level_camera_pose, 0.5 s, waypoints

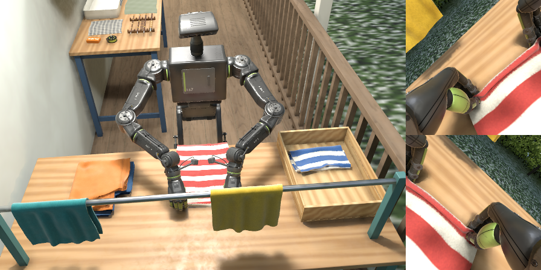R -124 1302 1005, 5 100 2, 23 0 -97, 0, tips 16 36 124, 22 52 126, 1 50 125, -13 47 122, -28 49 109. L 69 1303 1020, -6 100 2, 11 -1 99, 0, tips 16 -37 124, 21 -53 126, 2 -50 126, -13 -47 122, -27 -49 110. Base. Camera 2119, -2 66 75, 100 3 0
R469826501505600502523500403000t500500500i500500500m500500500r500500500l500500500 L517826505494600502511499599000t500500500i500500500m500500500r500500500l500500500 B500500500

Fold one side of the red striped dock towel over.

R469814504506599491523490403000t504538480i495475488m503489494r500501500 L518813507496600492511509599000t505461479i497525488m503512494
